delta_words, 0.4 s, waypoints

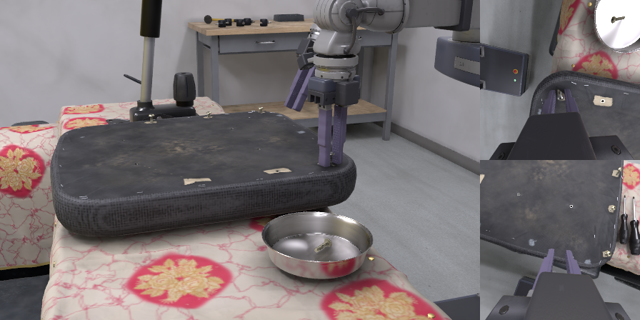R 114 266 1157, -42 88 -22, -47 0 88, 22. L 151 294 874, 0 100 0, -83 0 -56, 18. Camera 378, 0 32 95, 100 1 0

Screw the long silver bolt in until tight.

L right 0 ccw 53
